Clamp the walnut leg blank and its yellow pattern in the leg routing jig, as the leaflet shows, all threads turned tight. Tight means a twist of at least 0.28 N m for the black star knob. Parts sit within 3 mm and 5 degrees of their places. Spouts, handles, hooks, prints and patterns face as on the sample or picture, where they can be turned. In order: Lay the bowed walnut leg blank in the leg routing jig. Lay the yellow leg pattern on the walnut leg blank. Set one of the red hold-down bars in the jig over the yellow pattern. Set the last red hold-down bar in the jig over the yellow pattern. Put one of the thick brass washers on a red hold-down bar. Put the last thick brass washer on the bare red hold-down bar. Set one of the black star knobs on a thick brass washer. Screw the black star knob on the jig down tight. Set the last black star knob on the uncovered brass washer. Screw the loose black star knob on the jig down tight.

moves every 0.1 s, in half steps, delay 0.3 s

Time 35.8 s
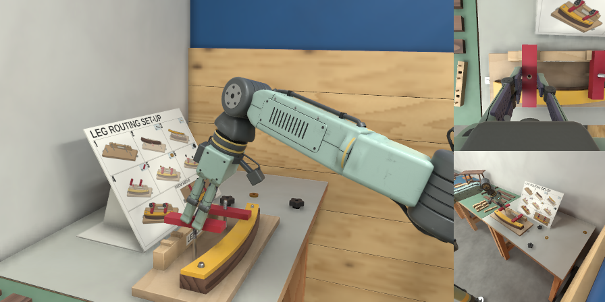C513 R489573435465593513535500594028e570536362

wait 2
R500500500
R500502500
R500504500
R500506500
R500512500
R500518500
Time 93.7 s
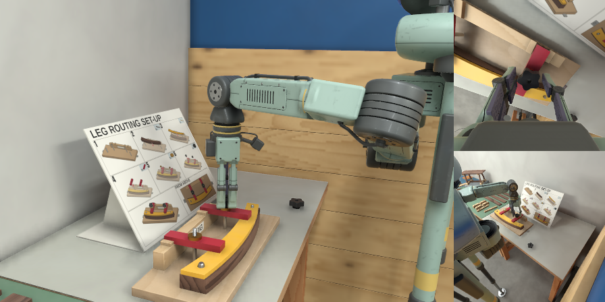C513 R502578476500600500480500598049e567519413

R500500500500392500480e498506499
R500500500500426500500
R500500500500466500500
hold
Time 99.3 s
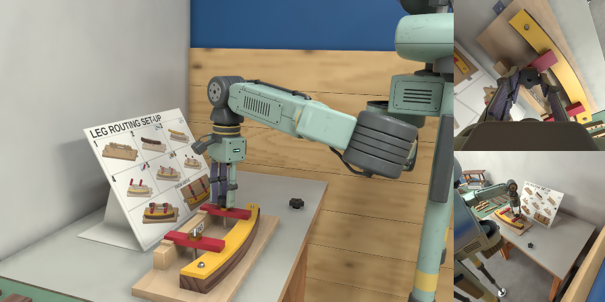C513 R502579475499600500555500416038e564531410

hold
R500500500500502500500
hold
hold
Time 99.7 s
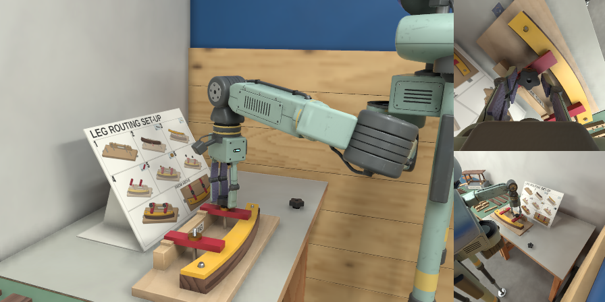C513 R502579475500600500554500416049e564531410

R500488500
R500474500
R500454500
R500442500e500468508
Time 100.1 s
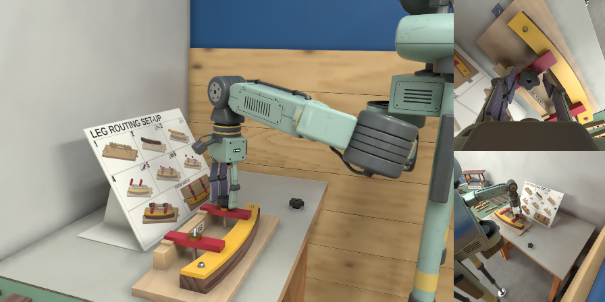C513 R502579475500600500553500415052e564531410

R500446500e502466509
R500462500
R500484500
R499494502
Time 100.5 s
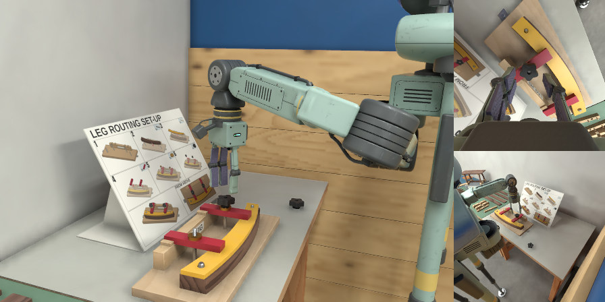C513 R502568475500600500553500415052e564527411

hold
hold
B498500500
B490500500
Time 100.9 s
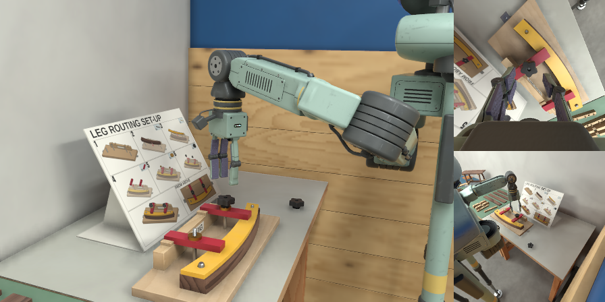C513 R502565475500600500553500415052e564524412

B475500500
B460500500
B452500500
B456500500
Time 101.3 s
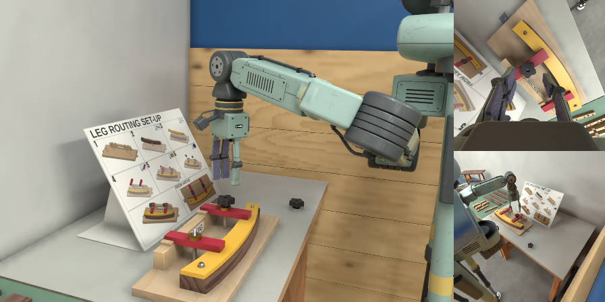C513 R504565474500600500553500415052e565524412

B467500500
B485500500
hold
hold
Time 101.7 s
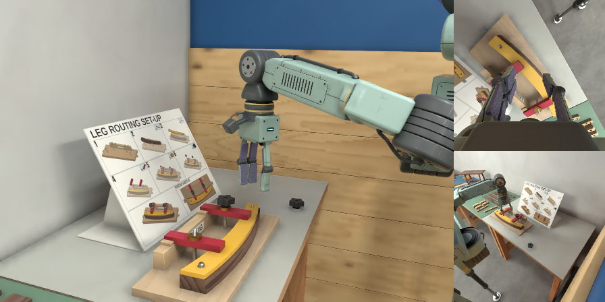C513 R520565464500600500553500415052e580524402

hold
hold
hold
hold
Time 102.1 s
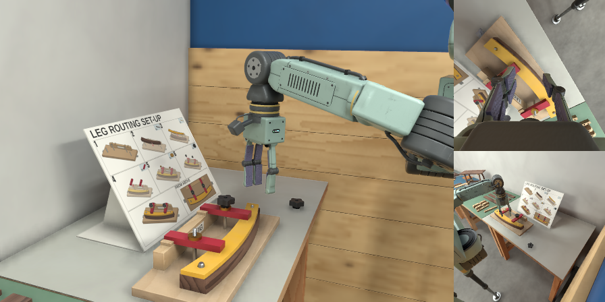C513 R522565463500600500553500415052e583524400

R506504510499494502506
R513506522501488502500
R520512541503478505500
R526518555502470507500e498484506
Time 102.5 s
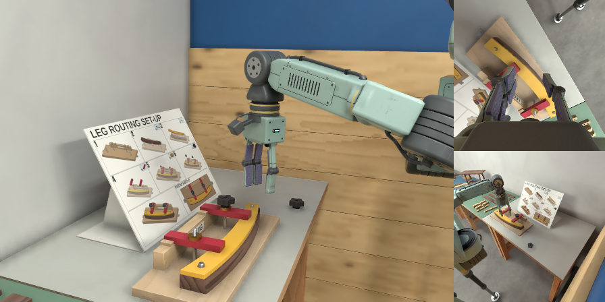C513 R522565463500600500554500416052e583524400

R532520563504464509500e497478510
R536520566504462509500e495478511
R535522568506462508500e489478516
R533524567507462506500e475494516
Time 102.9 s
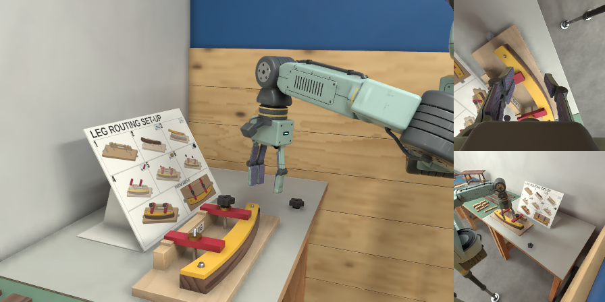C513 R526568473496600501568503426058e583523401

R537524568507462504500e459510522
R537524568506462502500e455504527
R535524568504462499500e445508534
R535524568505462497500e441506542
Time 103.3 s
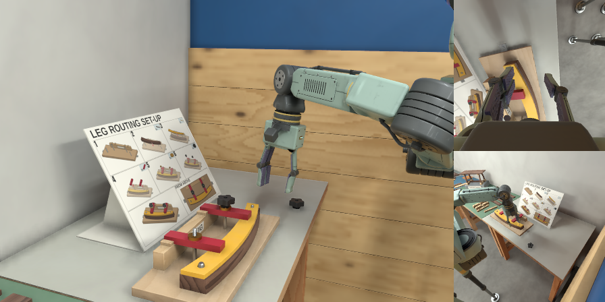C513 R534573487489599502585510449058e580519404

R535524568504460495500
R536524566502462492500e441498554
R536526566503462490500e436516557
R536530566503462490500
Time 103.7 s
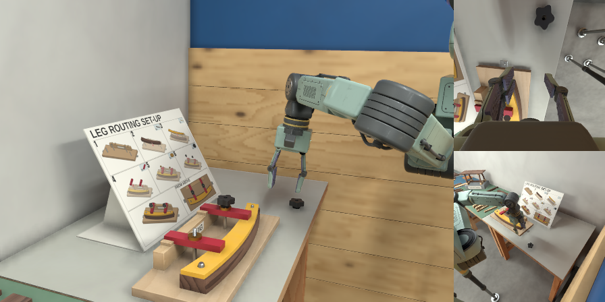C513 R542578502489599502596511475058e568520411

R533530561501462490500
R530528556500466492500e455508558
R522524541500474494500e462524541
R514518525501484496500e475528524
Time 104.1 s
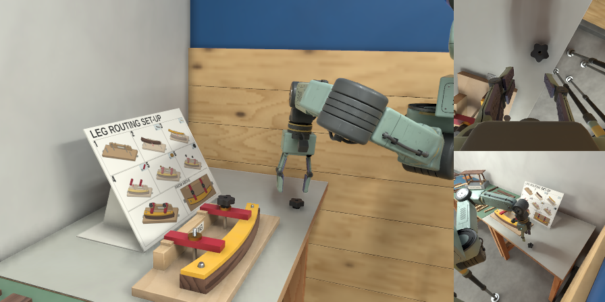C513 R549584516495600500600505502058e555520424

R506508510501492498500
hold
hold
hold
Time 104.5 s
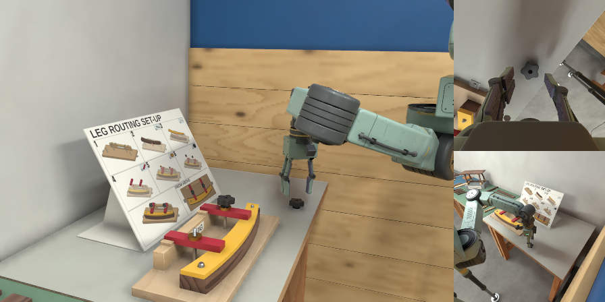C513 R553589524500600500598500519058e547523434

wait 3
R502508501
R501516502
R501528502
R501532502
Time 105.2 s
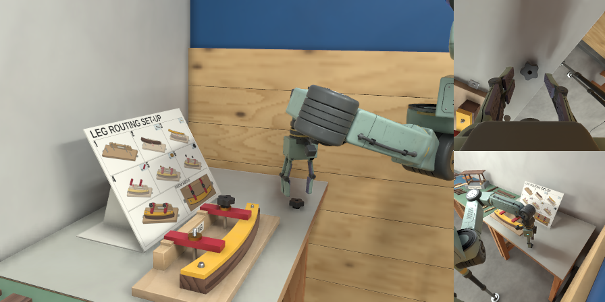C513 R553589524500600500598500520058e547524434

R502530501
R500520500502500499472
R500512500
R500508500500500500500
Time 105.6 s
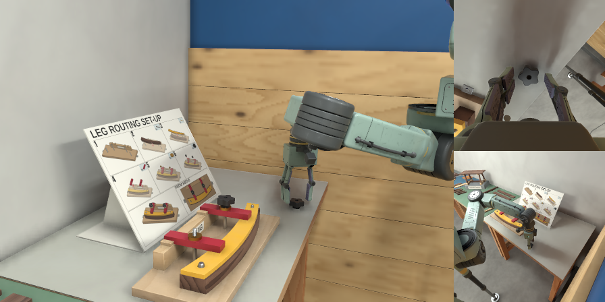C513 R554595524500600500598500520058e546526435

hold
hold
hold
R500490500500500500490
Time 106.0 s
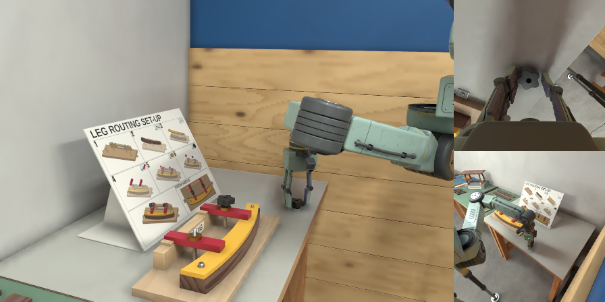C513 R554597524500600500598500520042e545528434

R499478498500500500490
R496466493499494502500
R492460483499488502500e519474483
R487466472501478504500e529472469
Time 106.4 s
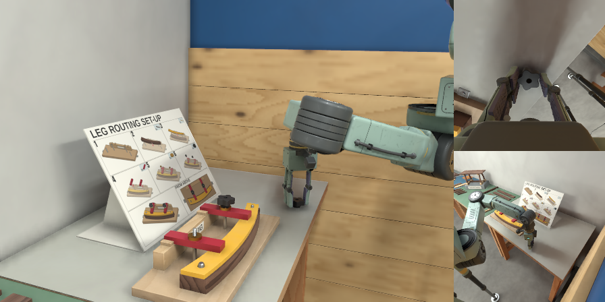C513 R554596524500600500598500520039e545528435

R480474461500470506500
R477482454502466509500
R476484452502462509500
R476486452502462509500
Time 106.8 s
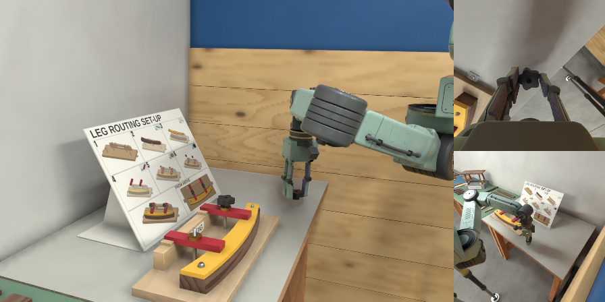C513 R551589520497600500595502531039e549523430

R474486453502462509500
R472486453504462509500e547484459
R472486453504464509500e548484462
R472484453504464509500
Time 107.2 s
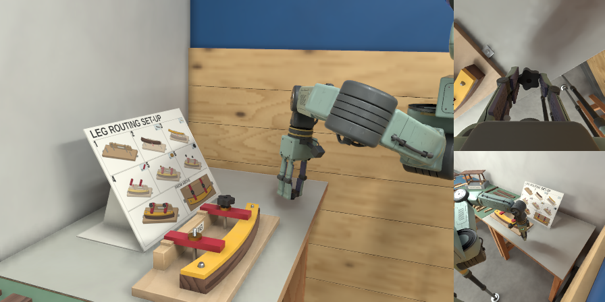C513 R546585510491600500582507556039e558521421

R471484455504462507500
R471486455506462508500
R469486454507464510500
R469486454507464510500e545498471
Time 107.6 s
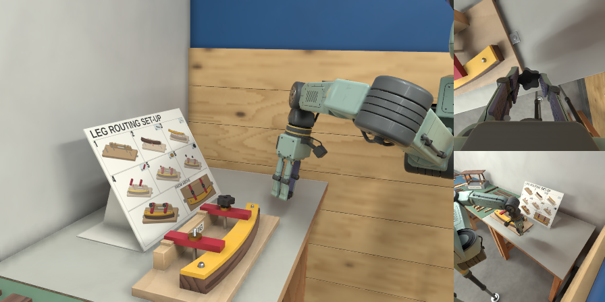C513 R540582500484599500564510576039e568518412

R469486454506462508500e542494476
R469486454507464504500e539496480
R467486455509464505500e536500481
R469488456510464503500e531500484
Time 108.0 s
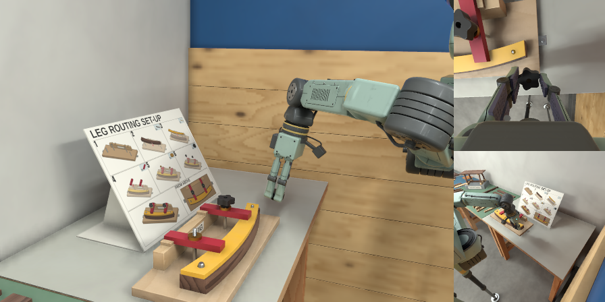C513 R534579490478598500540509591039e577518405

R469488456508462502500
R467488455508462500500
R465488455508464500500
R467488455508464500500
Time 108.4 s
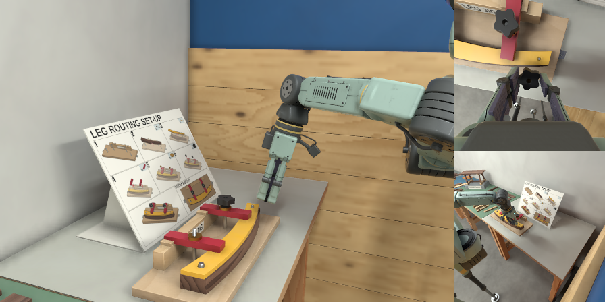C513 R527576480476597500513503599039e585518401

R466490457509464498500e516496496
R466490457507464496500
R465490455508462494500
R466490457508462494500e489524495
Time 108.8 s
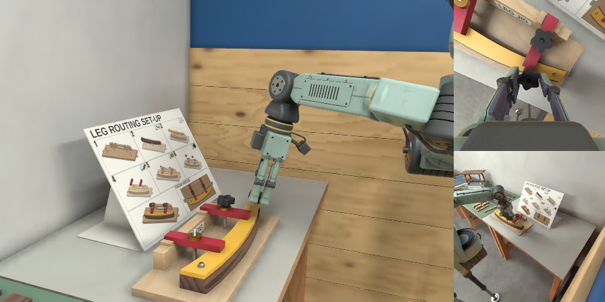C513 R520574470476597500486496599039e589519399

R466492459506464493500e480530497
R463494461506464493500
R464494459505464491500
R464494459505464491500
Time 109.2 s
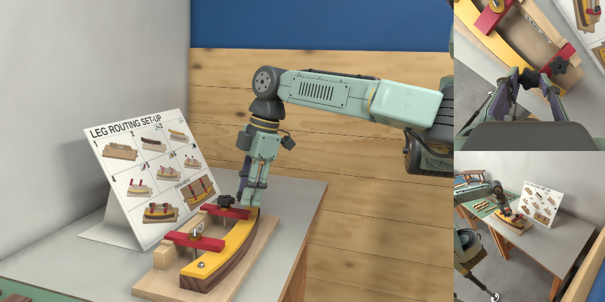C513 R513572461481598500459492591039e590520399

R464496459504464493500
R463496461504464493500e482490512
R461496460504462493500e479488515
R461498462502462492500
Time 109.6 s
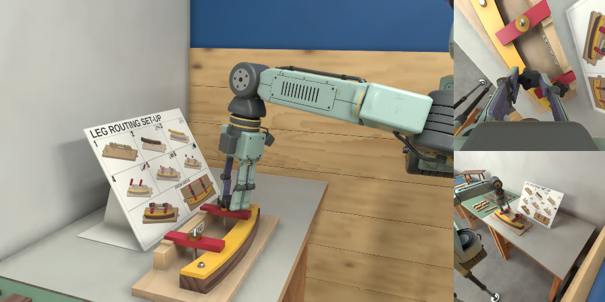C513 R505571452487599500436492576039e586522400

R461502462502464492500
R460502464500464492500
R462504465500464492500
R466510472500470494500
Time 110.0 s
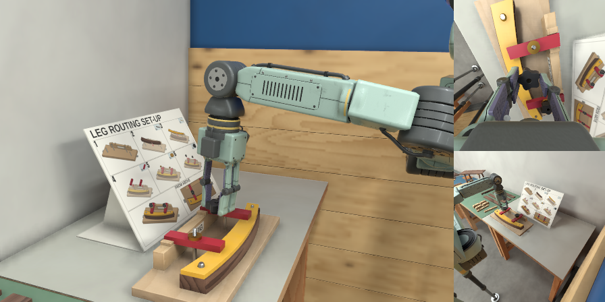C513 R496570444494600500417495555039e581521402

R473516478499476496500e480502513
R483516487499486498500
R493512496500494500500
R499508498
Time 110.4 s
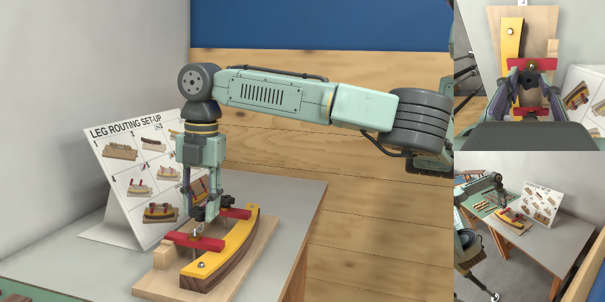C513 R489572437500600500406500534039e574522406

hold
hold
hold
hold
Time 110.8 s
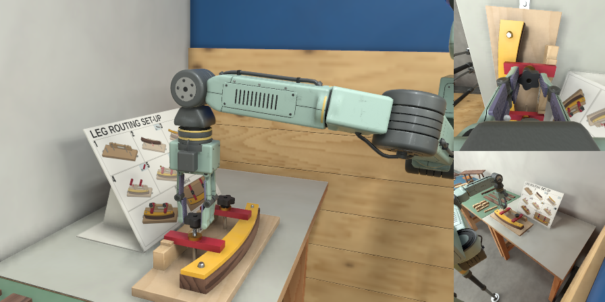C513 R487574436500600500404500529039e572522407

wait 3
R500502500
R498502499
R498504499
R498506499
R500512500
R500516500
R500514500
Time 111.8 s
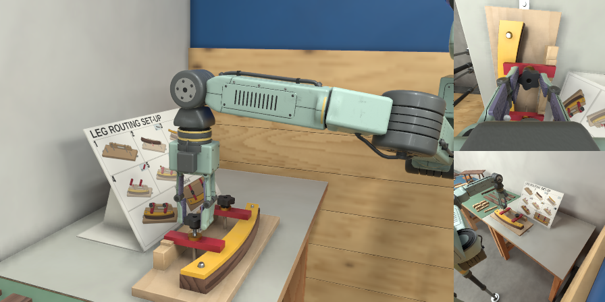C513 R487574435500600500404500529039e572523407

R500510500
hold
R500504500
hold
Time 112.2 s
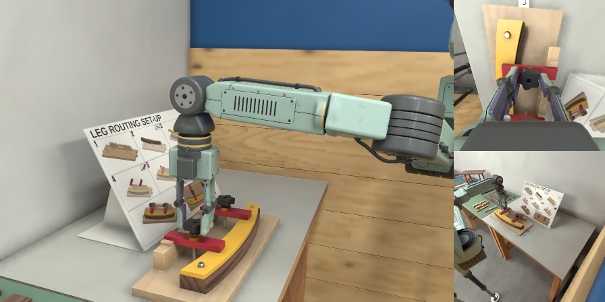C513 R487577435500600500404500529039e572524406

hold
R500504500500546500500e501506498
R500504500500592500500
R502504501500610500500e497518495
R502504501500614500500
R502504501500616500500e495520496
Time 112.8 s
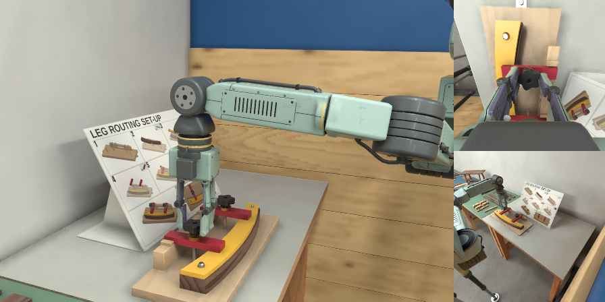C513 R487577435500600500409500541039e572525406

R502504501500616500500e497516497
R502504501500616500500
R502504501500614500500e499512498
R502504501500612500500
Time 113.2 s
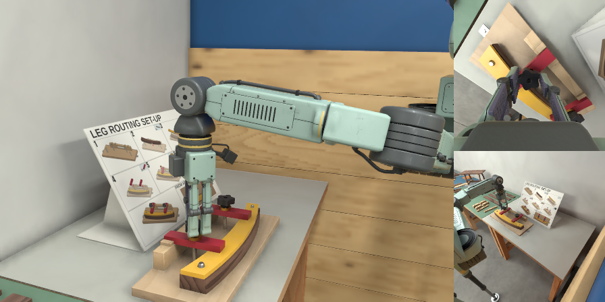C513 R487577436500600500467500594039e571529405

R502504501500614500500e499514498
R502504501500614500500
R502504501500614500500e499514498
R502504501500616500500
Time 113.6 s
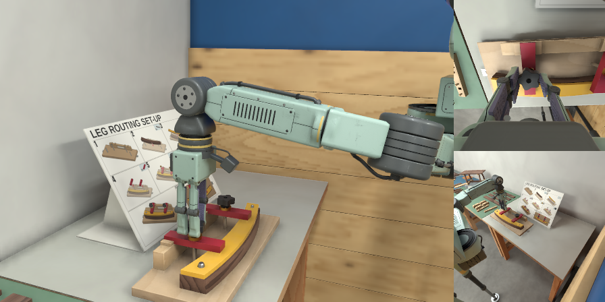C513 R487577436500600500548500588039e571531405

R502504499501614498500e501510498
R502504499501614498500
R502504499500612500500e496512499
R500504500500614500500
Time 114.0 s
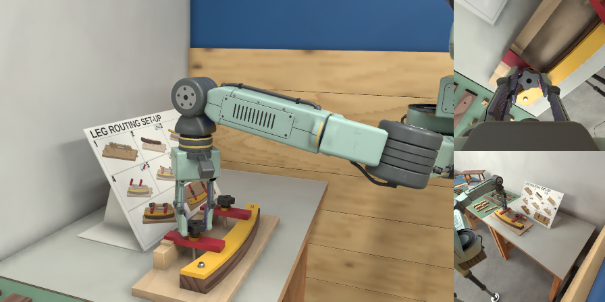C513 R487578435500600500597500523039e571534405

R500504500501614498500e500502500
R500502500500614500500e504480501
R501502498500614500500e506482500
R501502498500614500500
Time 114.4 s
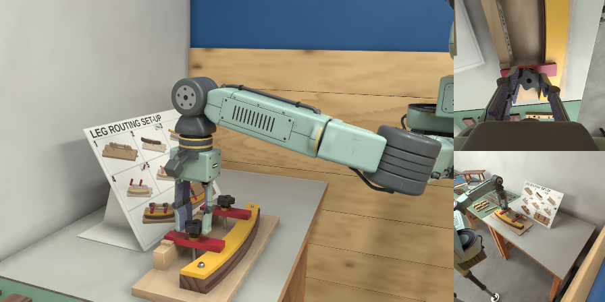C513 R487578435500600500583500444039e570537405

R500502500500606500500e498508499
R500502500500568500500
R500502500500530500510
R500502500501510498500
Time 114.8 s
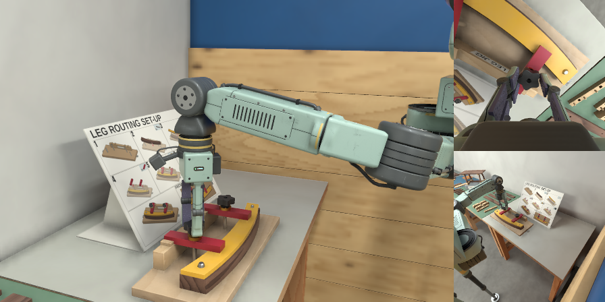C513 R487578435500600500513500401039e571535405

R500502500500506500500
R500500500500504500500
hold
hold
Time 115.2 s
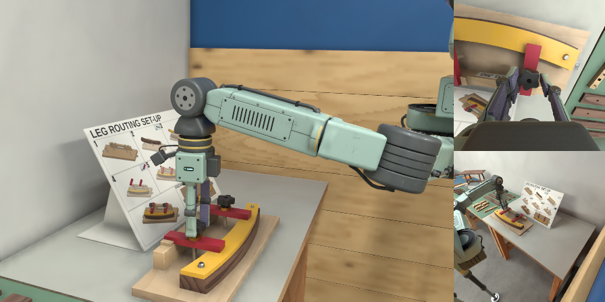C513 R487578435500600500481500402044e570535405

R500500500500454500500
R500500500500406500500e504490499
R502500501500386500500
R502500501500384500500e502486501
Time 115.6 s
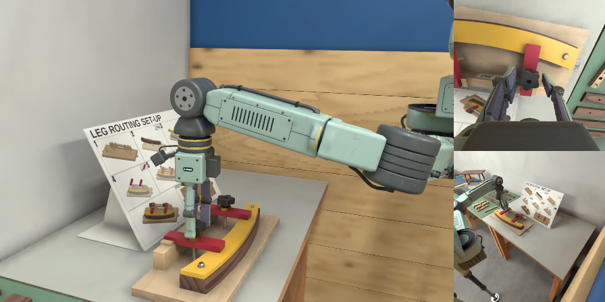C513 R487578435500600500482500402049e570536405

R500500500500388500500
R500500500498388499500e501486502
R500500500500386500500
R499500502500384500500e506480502
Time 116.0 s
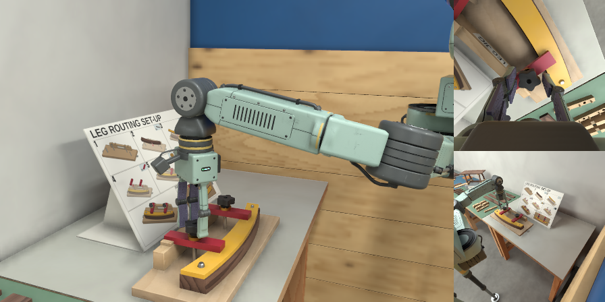C513 R488578435500600500560500420049e571534405

R500500500500384500500
R500498500500388500500
R502500501500388500500e501486502
R499500502500384500500
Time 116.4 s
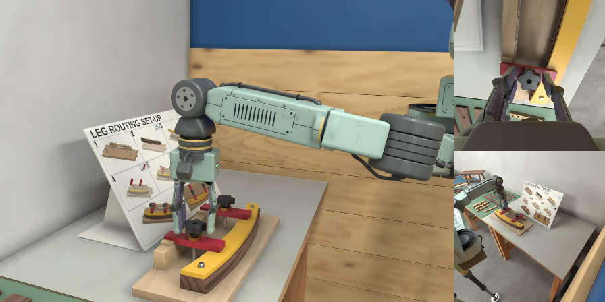C513 R487578435500600500600500491049e571531405

R500500500500386500500e501482504
R500500500500388500500e503478505
R500500500500388500500
R500498500500388500500e503480505
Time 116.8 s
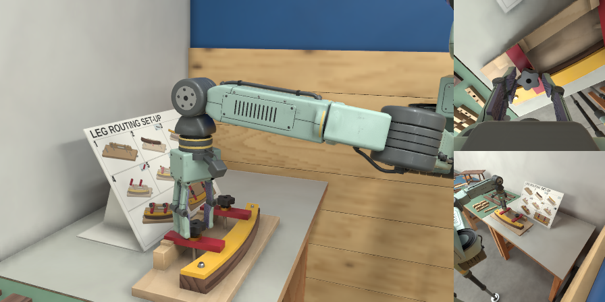C513 R487578436500600500573500568049e572528405

R498500499500384500500
R498500499500386500500e504476507
R500500500500386500500
R500498500500386500500
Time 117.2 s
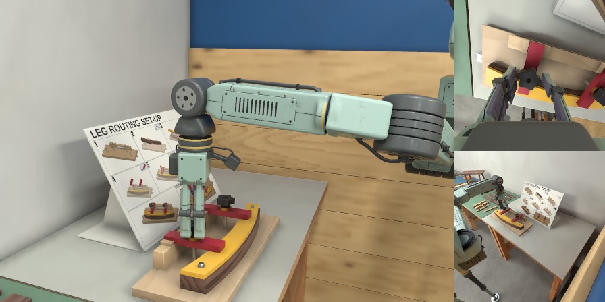C513 R487578435500600500499500600049e573524406

R500500500500386500500e501504498
R498500499500384500500
R498500499500386500500
R500500500500394500486e501504498
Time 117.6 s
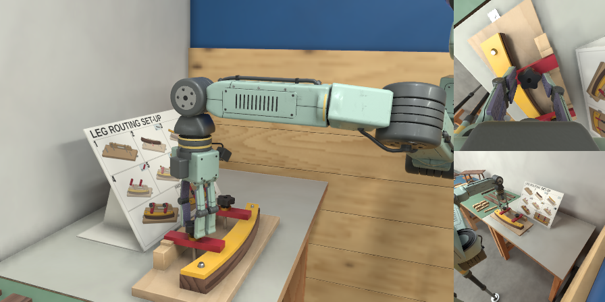C513 R487578435500600500425500566049e573520408

R500500500500426500500
R501500498500466500500
R500500500500488500500
hold
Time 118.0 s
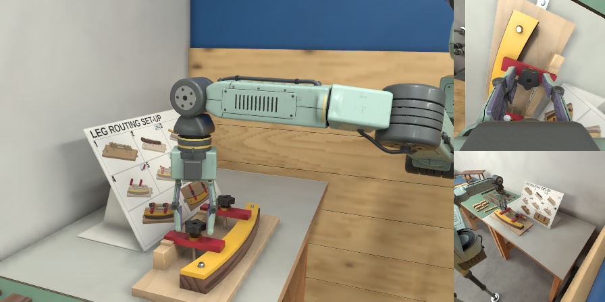C513 R487578436500600500400500493049e573520408

R500500500
hold
hold
R500500500500502500495
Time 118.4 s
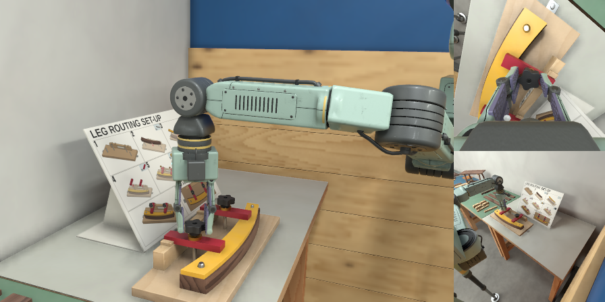C513 R487578435500600501401500484040e573521407

hold
hold
R500500500500546500500
R500500500500592500500e497516495
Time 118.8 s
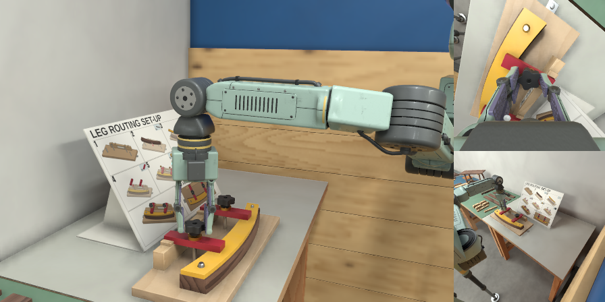C513 R487578435500600501401500485039e573521407

R502500501500612500500
R500500500500612500500e497520495
R500500500500616500500
R500500500500612500500e499518496
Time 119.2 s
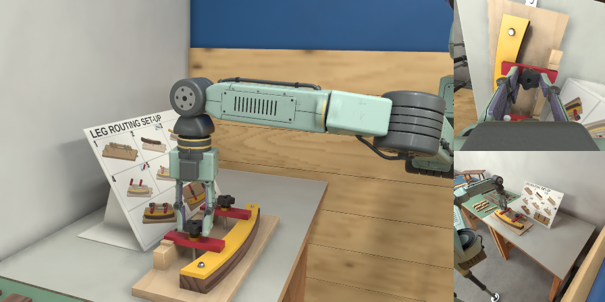C513 R487578435500600500404500527039e573523407

R500500500500612500500
R502500501502614501500e499516496
R500500500502612501500
R500500500502614501500e499512498
